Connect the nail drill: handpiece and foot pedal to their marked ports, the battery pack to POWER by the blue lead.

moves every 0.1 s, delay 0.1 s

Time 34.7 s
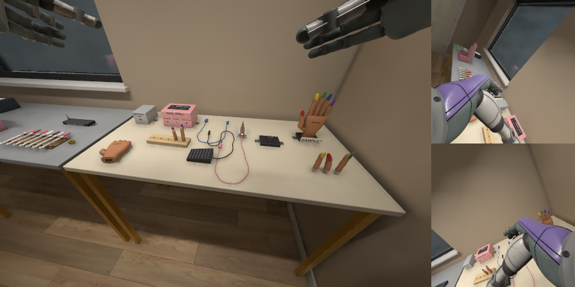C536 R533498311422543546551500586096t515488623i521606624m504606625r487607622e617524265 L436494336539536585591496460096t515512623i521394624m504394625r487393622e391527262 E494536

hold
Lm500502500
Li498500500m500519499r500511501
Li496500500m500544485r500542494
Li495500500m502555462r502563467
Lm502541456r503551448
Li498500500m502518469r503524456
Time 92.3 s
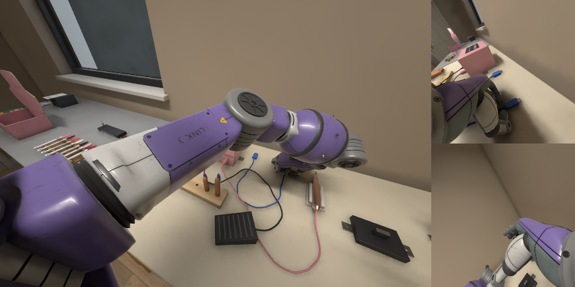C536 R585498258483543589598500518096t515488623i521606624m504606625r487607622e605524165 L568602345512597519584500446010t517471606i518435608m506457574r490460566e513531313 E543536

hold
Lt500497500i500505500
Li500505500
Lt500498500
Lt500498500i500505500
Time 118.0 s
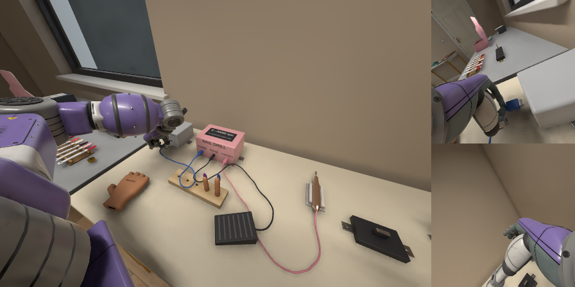C536 R585498258483543589598500518096t515488623i521606624m504606625r487607622e605524165 L444595373501600510596501472000t516463607i520449608m507456563r490457556e409533315 E543536

hold
hold
hold
L499499501
hold
L500499502
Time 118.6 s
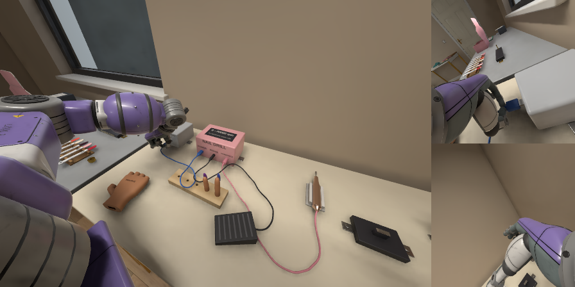C536 R585498258483543589598500518096t515488623i521606624m504606625r487607622e605524165 L444595374501600510596502473000t516463607i520449608m507456563r490457556e411533316 E543536

L501500503
L502500503
L502500503
L503500504500500499500
L503500505
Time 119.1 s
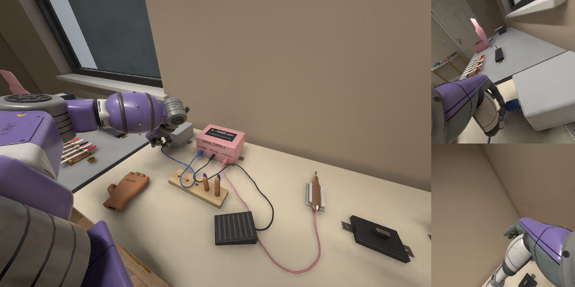C536 R585498258483543589598500518096t515488623i521606624m504606625r487607622e605524165 L445594375501600510596502473000t516463607i520449608m507456563r490457556e412533317 E543536

L504499506t503488493
L505499506t502491495i501508495m499500501r500500501
L506499507t502494497i501505497m499500503r500501503
L506499508m500501505r500501504
Lm500501505r500501504
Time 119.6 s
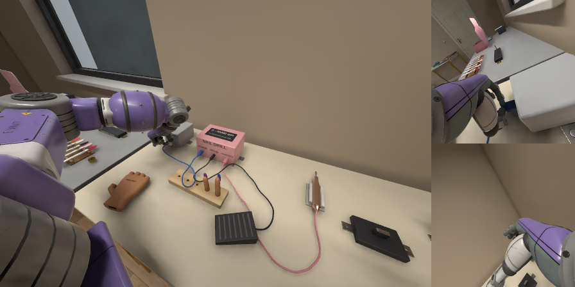C536 R585498258483543589598500518096t515488623i521606624m504606625r487607622e605524165 L446594377501600510596501473000t515463607i521449608m506456565r490458558e414532318 E543536

L504500504i500506496r500501503
Lt503493497i500507496m500500502
Lt504492496
Li501508495
hold
Lt504491495i502509494
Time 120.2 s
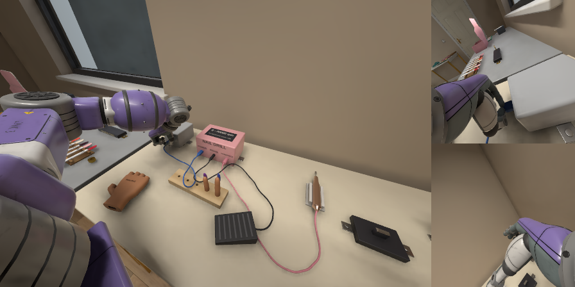C536 R585498258483543589598500518096t515488623i521606624m504606625r487607622e605524165 L446594378501600510596501473000t514463607i519448609m506457569r490459562e414532319 E543536

L501500502t504495497i501504496m500500501r500500501
L501500501t503502500i499494499m500500502r500501503
L501500500t503507501i498488499m500499503r500501504
Lt503509502i498487500m500500504
Lt503509501m500500502
Lt503507500i500497500m500500502
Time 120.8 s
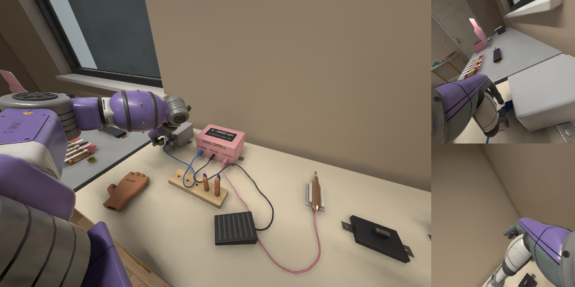C536 R585498258483543589598500518096t515488623i521606624m504606625r487607622e605524165 L446594377501600510596501473005t516467607i518438608m507456572r490460565e414532318 E543536

L501498501t503506499i500498500
L500490499t501509499i499494500
L499480495501500500500t497510500i498488500
L506474492505501498500t496513507i497485507
L514473490509502497500t497513513i498483515
